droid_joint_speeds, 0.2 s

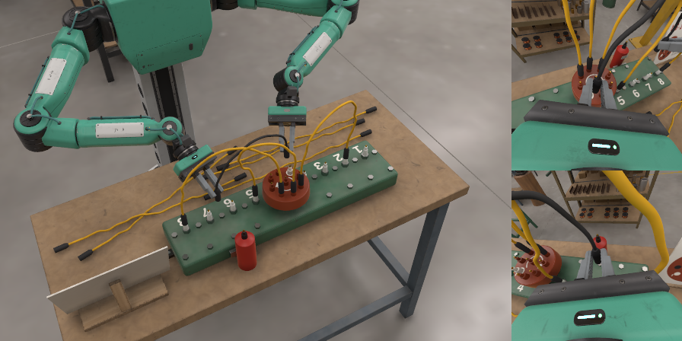R joints 78 37 -88 104 25 -56 70, 733 -98 222, 83 23 -51, 27 -96 1, 16. L joints 84 52 -96 112 37 -38 55, 682 151 225, 73 -42 -54, -51 -86 -2, 16. Torso joints 723. Base. Camera 1676 -382 1320, -63 27 -72, 44 89 -5

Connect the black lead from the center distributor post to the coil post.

[-0.01, -0.26, 0.03, -0.53, 0.03, 0.23, -0.12, 1.00, -0.07, -0.16, 0.05, -0.20, -0.05, 0.03, 0.05, 1.00, 0.004, 0.000, 0.000, 0.00]
